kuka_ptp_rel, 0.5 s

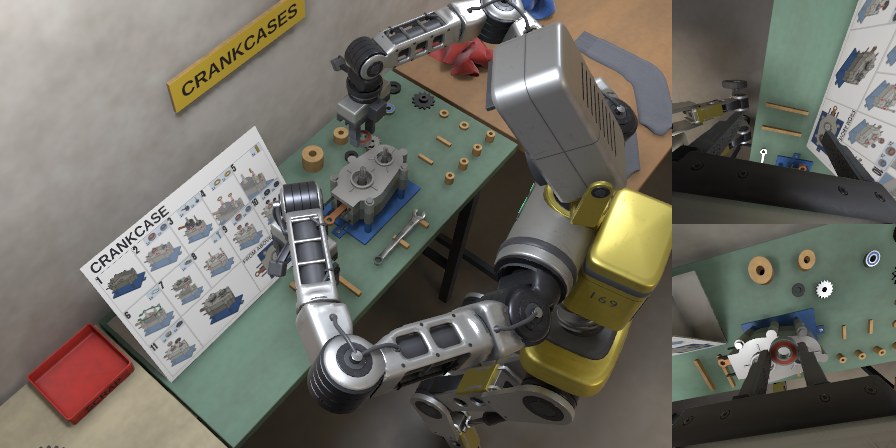R joints 104 26 -95 87 102 -92 71, 477 -93 183, 0 0 -100, -19 -98 0, 38. L joints 121 56 -112 110 108 -88 130, 407 247 192, 0 0 -100, 98 -19 0, 110. Torso joints 381. Base. Camera 40 769 1282, 28 -48 -83, -87 -50 0

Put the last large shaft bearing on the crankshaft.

R: PTP_REL {A1 0.93, A2 -6.31, A3 0.35, A4 2.74, A5 1.55, A6 1.36, A7 8.90}
R: GRIP(29.0)
